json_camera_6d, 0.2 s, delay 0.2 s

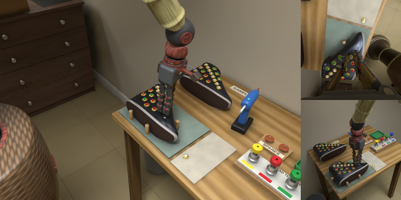R 55 21 888, -10 76 64, -57 48 -67, 19. Camera 694, 0 -78 -63
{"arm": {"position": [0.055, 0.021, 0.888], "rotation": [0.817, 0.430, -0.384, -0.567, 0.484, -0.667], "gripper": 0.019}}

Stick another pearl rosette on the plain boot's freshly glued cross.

{"arm": {"position": [0.056, 0.023, 0.887], "rotation": [0.817, 0.429, -0.385, -0.567, 0.483, -0.667], "gripper": 0.015}}
